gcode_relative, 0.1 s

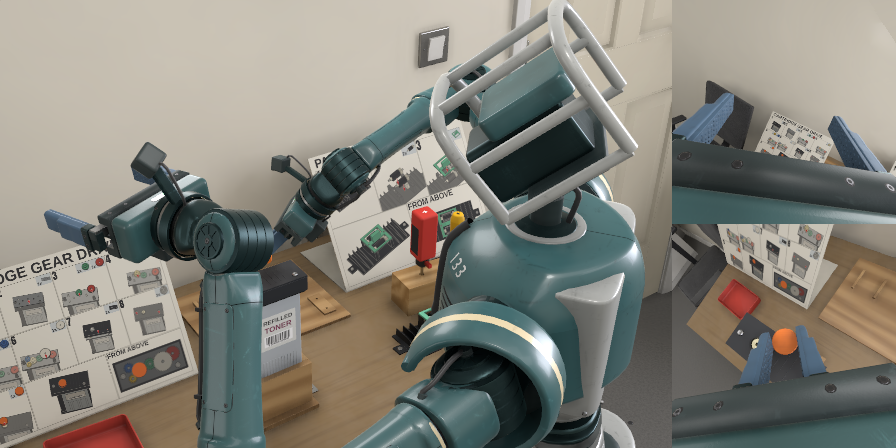R 507 -164 327, 63 18 -75, 18 -98 -9, 28. L 474 295 679, 95 -30 -11, -30 -95 7, 110. Base. Camera -97 1033 1184, 32 -80 -52, -93 -37 0

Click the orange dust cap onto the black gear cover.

T1 G91 G1 X-6.4 Y7.2 Z-2.8 A0.3 B-0.4 C0.7 S14.4
